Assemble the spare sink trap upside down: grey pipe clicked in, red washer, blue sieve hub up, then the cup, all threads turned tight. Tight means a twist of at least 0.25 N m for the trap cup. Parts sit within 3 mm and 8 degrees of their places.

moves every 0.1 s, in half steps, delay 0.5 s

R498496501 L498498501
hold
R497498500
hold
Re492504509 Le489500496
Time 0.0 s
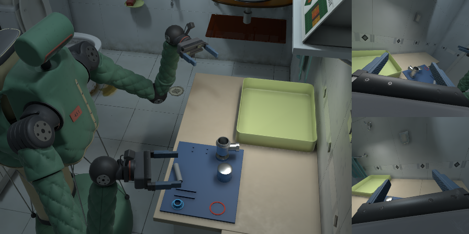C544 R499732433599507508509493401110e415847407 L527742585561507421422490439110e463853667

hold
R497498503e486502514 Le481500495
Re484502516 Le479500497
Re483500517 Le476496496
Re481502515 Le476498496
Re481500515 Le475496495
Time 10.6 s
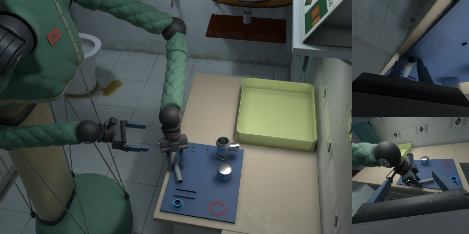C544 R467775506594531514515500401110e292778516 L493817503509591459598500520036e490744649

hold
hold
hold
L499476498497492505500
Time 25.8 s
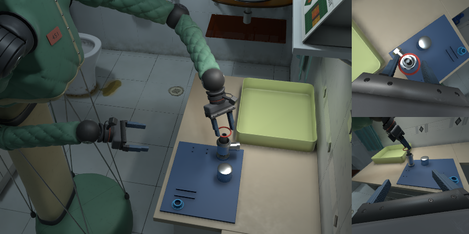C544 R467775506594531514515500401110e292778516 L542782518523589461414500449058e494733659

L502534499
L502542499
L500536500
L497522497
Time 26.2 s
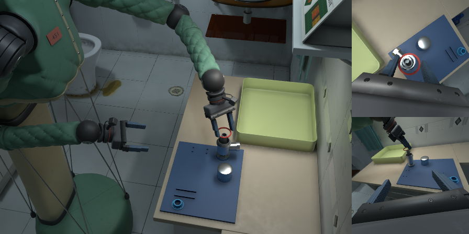C544 R467775506594531514515500401110e292778516 L542782517523589461414500449058e494733659

L497510497
hold
hold
hold
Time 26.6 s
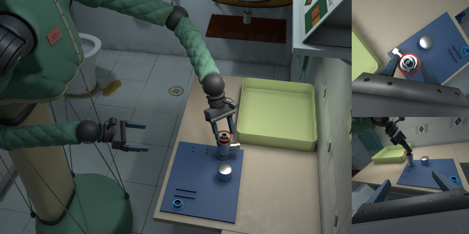C544 R467775506594531514515500401110e292778516 L543789518522589461414500449058e493735658

L497500500
L497504500
L499508498
L499510498
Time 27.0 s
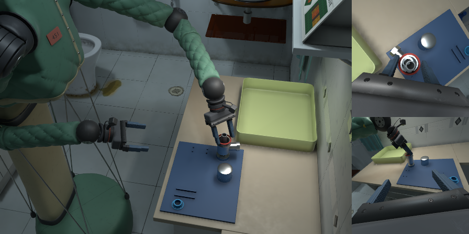C544 R467775506594531514515500401110e292778516 L543792517523589461414500449058e492737658

L499512498
L499512498
L496506498
L496502498
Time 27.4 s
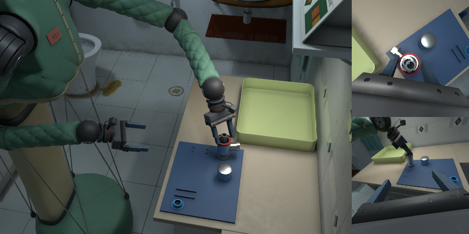C544 R467775506594531514515500401110e292778516 L543793518523589461414500449058e492737658

hold
hold
L497500500500500500515
hold
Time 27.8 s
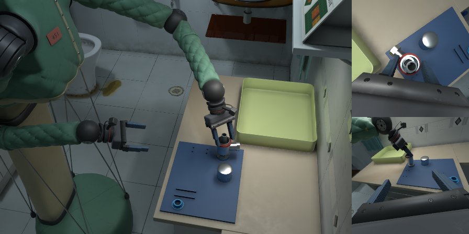C544 R467775506594531514515500401110e292778516 L543796517523589461414500449058e491738658

hold
L497498497
hold
hold
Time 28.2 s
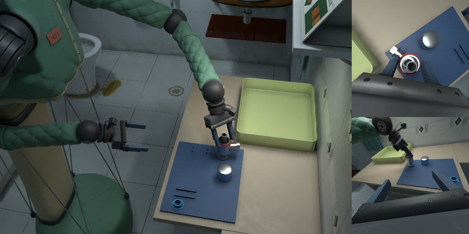C544 R467775506594531514515500401110e292778516 L543796517523589461414500449058e491738658

hold
L501476494
L502456483
L495454450503504500500
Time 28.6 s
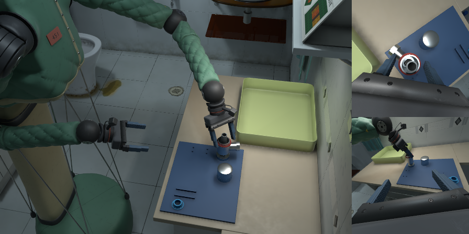C544 R467775506594531514515500401110e292778516 L543796517523589461414500449073e491738658

L483468416503506500500e532492425
L465480397503508500500
L452492400503508500473
L442502408503508500500
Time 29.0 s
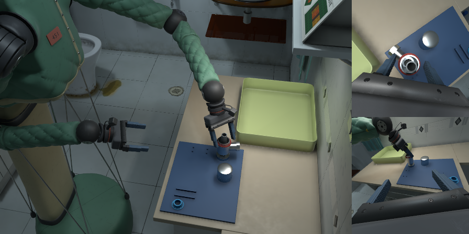C544 R467775506594531514515500401110e292778516 L543795517523589461414500449073e491738657

L436504410500508500500
L433508412500506500500
L429514413501506502500
L426516416503508500500
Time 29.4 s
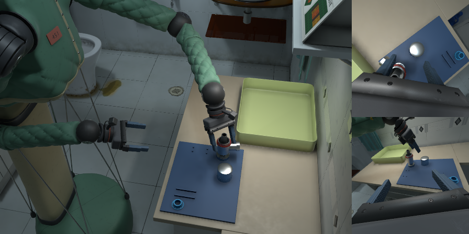C544 R467775506594531514515500401110e291778516 L540788502521590462412500452073e497736645

L426520419502508499500
L425526427500508500500
L423532434501508502500
L424538449501506502500
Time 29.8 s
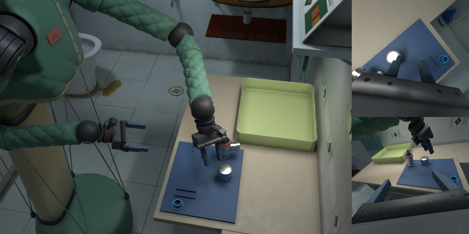C544 R467775506594531514515500401110e291778516 L527790483518591462410500457046e498740628

L428542463500506500500
L447542486
L466536502500504500500
L485520507
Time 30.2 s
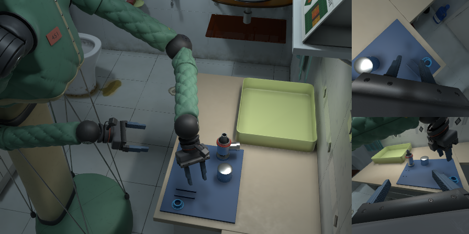C544 R467775506594531514515500401110e291778516 L512795466516591462407500463046e496745612

L495508504
hold
hold
hold
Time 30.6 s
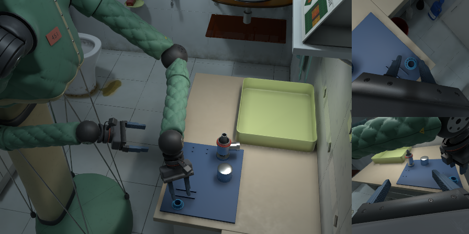C544 R467775506594531514515500401110e292778516 L498804457514591462406500466046e491751604

hold
hold
L498496504
hold
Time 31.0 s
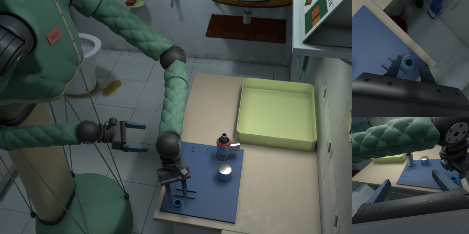C544 R467775506594531514515500401110e292778516 L496807458513592462405500467046e490753604

L500498503
L500498503
hold
L498500501
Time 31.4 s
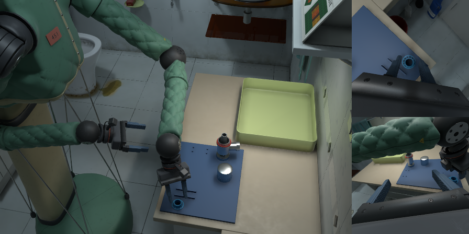C544 R467775506594531514515500401110e292778516 L496807458513592462405500467046e490753604

L497514503
L497530503
L497536505
L498532504499500498500
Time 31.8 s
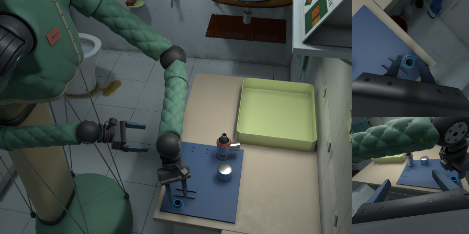C544 R467775506594531514515500401110e292778516 L496807458513592462405500467046e490753605

L500520503
L498510501
L497502503
hold
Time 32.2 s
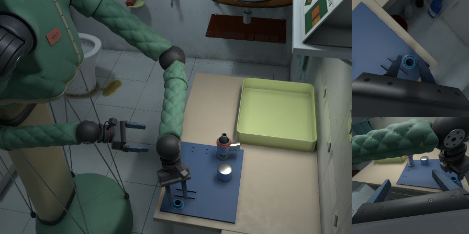C544 R467775506594531514515500401110e292778516 L496811458513592462405500467046e489754605

L498496501500500500482
hold
hold
hold
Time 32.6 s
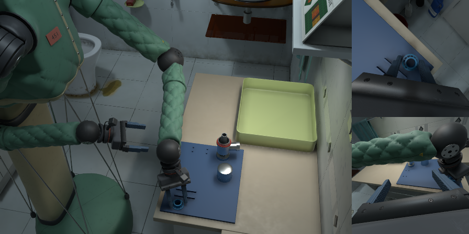C544 R467775506594531514515500401110e292778516 L496816459514591462405501467046e487756605

hold
hold
L499474506500498500500
L505448512500494500500e516482510
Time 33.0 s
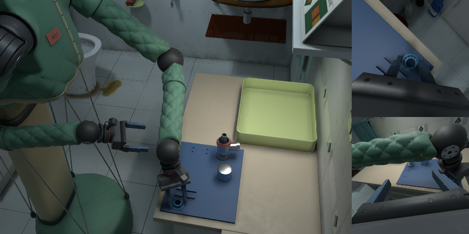C544 R467775506594531514515500401110e292778516 L496816459514591462405500467037e487756605

L523430531500486500500e523474528
L539426554501482502500
L549432569501478502500
L554436575500478500500
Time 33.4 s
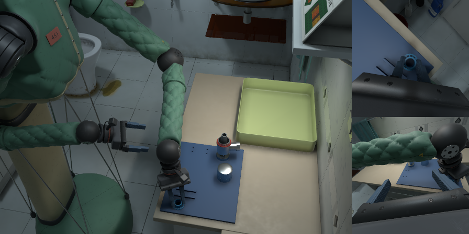C544 R467775506594531514515500401110e292778516 L496816459514591462405500467030e487756605

L555444576500478500500
L559446578500478500500
L559452578500478500500
L560454583500476500500
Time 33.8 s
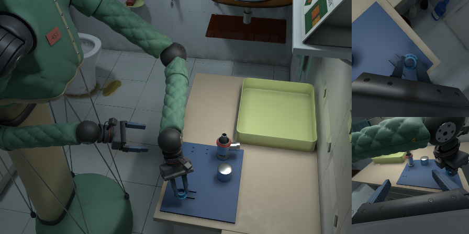C544 R467775506594531515515500401110e292778516 L500804465516592463409500459030e491751611

L560456583500476500500
L559460581500478500500
L562464581500478500500
L562466581499478498500
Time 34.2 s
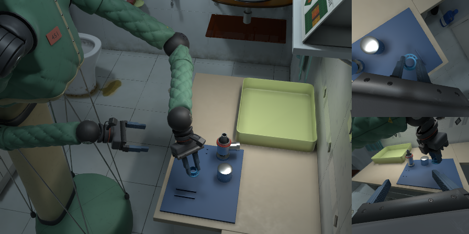C544 R467775506594531514515500401110e291778516 L512792481522591466416500445030e494747624

L559472578499480498500
L553482571499482498500
L540496552499484498500e496488537
L524508532500490500500
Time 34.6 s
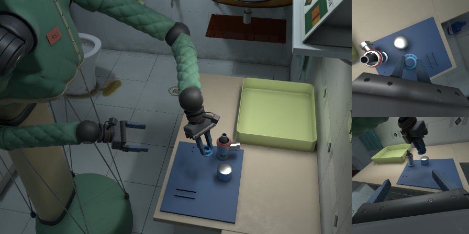C544 R467775506594531514515500401110e291778516 L525783498527591470427499432030e494743639

L513510515502494499500
L503506503
hold
hold
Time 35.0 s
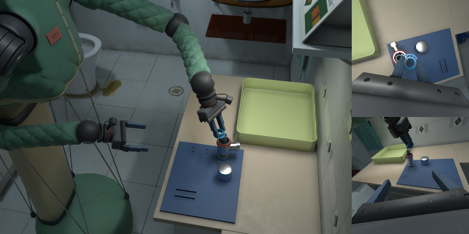C544 R467775506594531514515500401110e291778516 L538778515532591473438499422030e493739651

hold
hold
L497498497
L496498495
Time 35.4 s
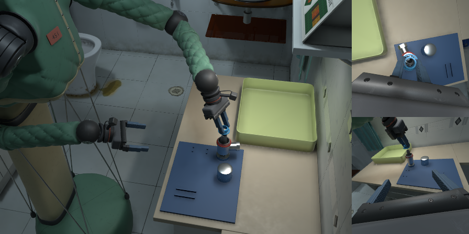C544 R467775506594531514515500401110e292778516 L542780520534591475442499418030e492738654

L496498495
hold
hold
L502508496503500500500
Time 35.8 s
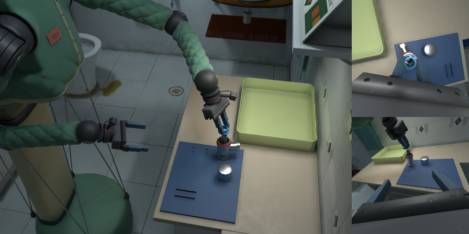C544 R467775506594531514515500401110e292778516 L542780520534591475442499418030e492738654

L503520495
L503518495503500500500
L500506497
hold
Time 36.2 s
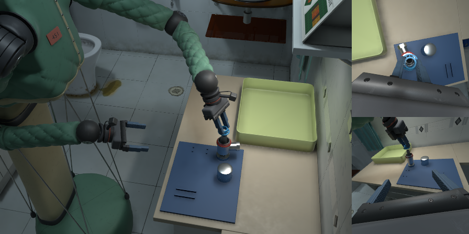C544 R467775506594531514515500401110e292778516 L542780519534591475442499418030e492738654

L497498500
hold
hold
L496500501
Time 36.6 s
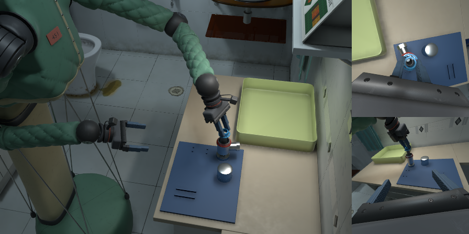C544 R467775506594531514515500401110e292778516 L543783518533591477442500418030e492739652

L496502501
L496504501
L497508500
hold
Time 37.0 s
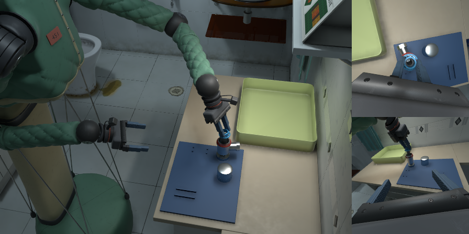C544 R467775506594531514515500401110e291778516 L543784518534591477442501418030e492739652

L499504498
hold
hold
hold
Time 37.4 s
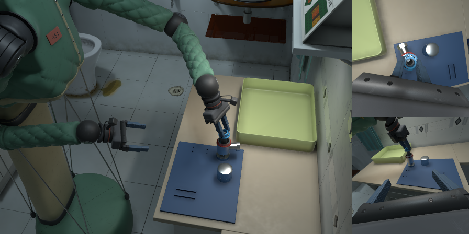C544 R467775506594531514515500401110e292778516 L542784519534591477442501418030e492740653

L496510498
L497522497
L497528497
L499520498
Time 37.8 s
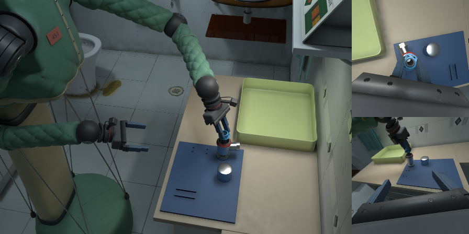C544 R467775506594531514515500401110e292778516 L543786519533591477442500418030e492740653

L497512500
L497504500
hold
L499500498
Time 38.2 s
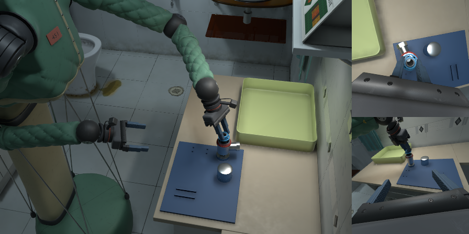C544 R467775506594531514515500401110e292778516 L542789519533591477442500418030e491741652

hold
hold
L499500498500500500516
hold
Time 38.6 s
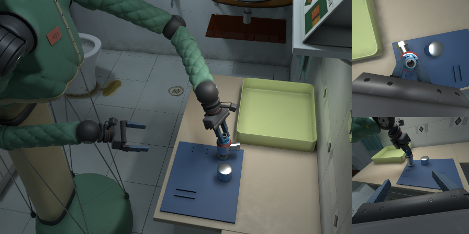C544 R467775506594531514515500401110e292778516 L542792519534591477442501418030e490743652

hold
hold
hold
hold
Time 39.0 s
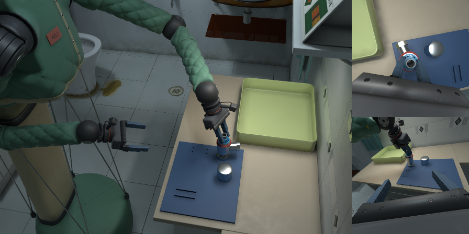C544 R467775506594531514515500401110e292778516 L542792519533591477442500418030e490743652

L497474500503502500500
L495452497504502502500
L495434481509508508500
L495432463517512514533
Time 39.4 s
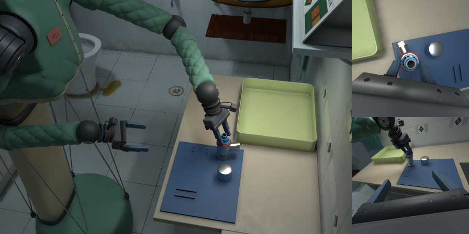C544 R467775506594531514515500401110e292778516 L543793519533591477442500418046e490743652

L496460436520516518500
L497502417521516519500
L495536419519516520500
L497546427517516520500
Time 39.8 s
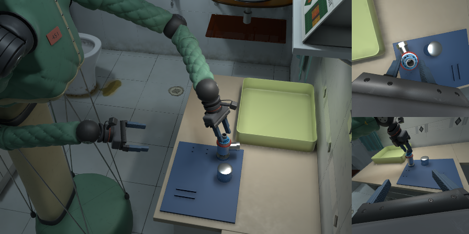C544 R467775506594531514515500401110e292778516 L542788519533592478441501419046e491741652

L496556439515516519500
L496556451514514517500
L496552470510512512500
L497540487506508508500
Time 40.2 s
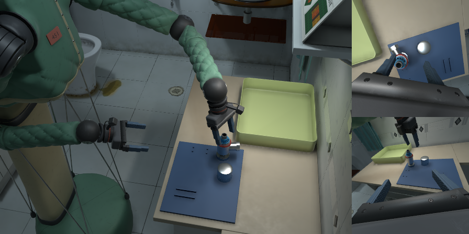C544 R467775506594531514515500401110e292778516 L542781507519597487433504426079e500735635

L499522498
L500506500
L498500501500500500500
hold
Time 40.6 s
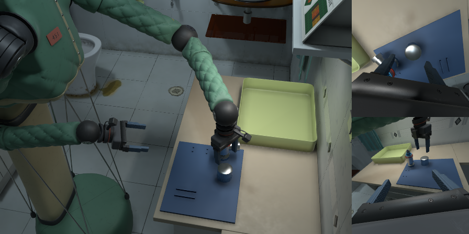C544 R467775506594531514515500401110e291778516 L542793493504600498425502434079e502735615

hold
hold
hold
hold
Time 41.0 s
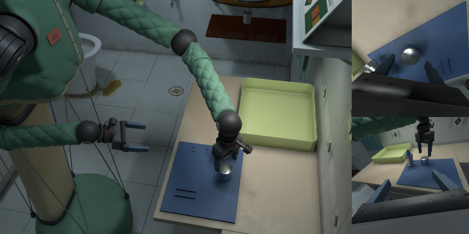C544 R467775506594531514515500401110e291778516 L542799491500600500422501437079e502736610

L498496504
hold
hold
hold
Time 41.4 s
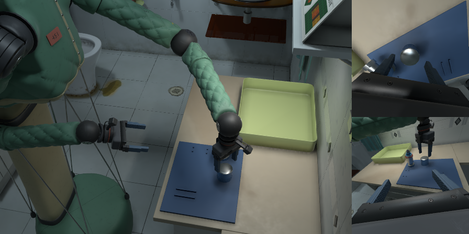C544 R467775506594531514515500401110e291778516 L541799491500600501422501437079e502736610

L498522501
L500546503
L498556504
L498546504
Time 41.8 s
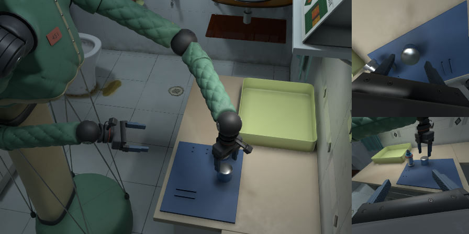C544 R467775506594531514515500401110e291778516 L542799492500600501422501437079e502736611

L497532503
L498516501
hold
hold
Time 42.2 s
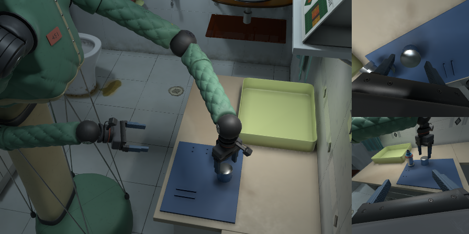C544 R467775506594531514515500401110e291778516 L542804492500600501422501437079e501738610

L498496501497500500474
hold
L498498501500500500500
L498498501
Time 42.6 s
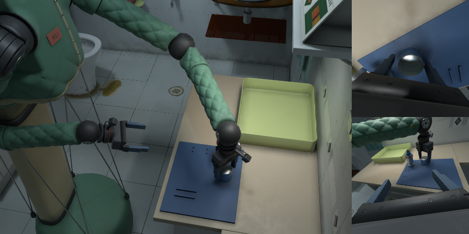C544 R467775506594531514515500401110e291778516 L542812492500600501422501437079e499741609

hold
hold
R521506501498488501500e541526484 L498472501500490500500
R548514502498476504500e577552449 L497444503500476500500
